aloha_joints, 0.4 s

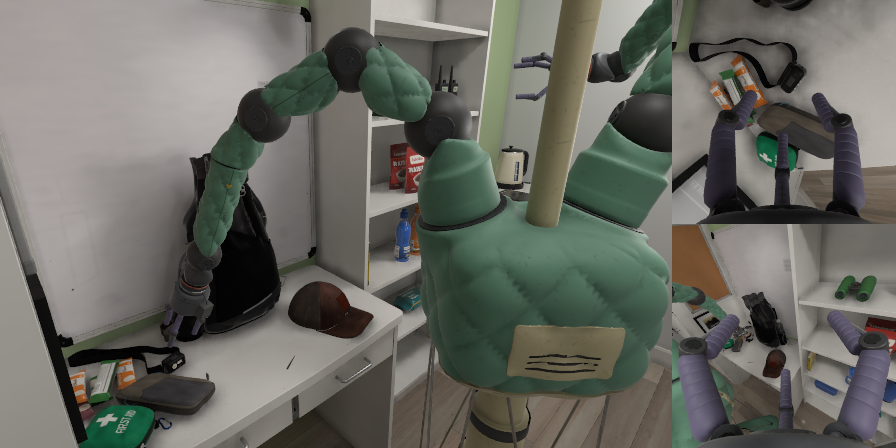R joints 17 1 24 103 68 80 26, 473 -110 726, 18 98 -7, 91 -14 40, 102. L joints 83 35 53 50 34 -2 94, 116 766 122, 6 41 -91, 54 -78 -31, 70. Torso joints 465. Camera -683 329 706, 94 5 -34, 5 -100 0
[1.447, 0.607, 0.925, 0.867, 0.595, -0.042, 1.640, 0.69, 0.299, 0.020, 0.415, 1.790, 1.183, 1.395, 0.448, 1.00, 0.465]

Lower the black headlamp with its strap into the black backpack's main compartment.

[1.445, 0.676, 0.944, 0.781, 0.417, -0.049, 1.822, 0.69, 0.299, 0.019, 0.415, 1.789, 1.182, 1.396, 0.449, 1.00, 0.464]
